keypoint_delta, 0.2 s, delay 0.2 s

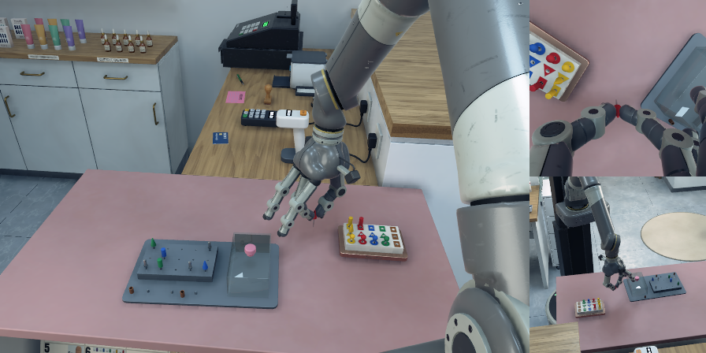R 118 576 749, -6 100 -3, -89 -7 -45, 3, tips 0 -14 175, 30 97 176, 0 12 177, -30 99 175. Base. Camera 697, 1 55 84, 100 -1 0

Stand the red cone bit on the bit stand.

R588503519495499497505499499t500506498i500498501m500490496r500498500
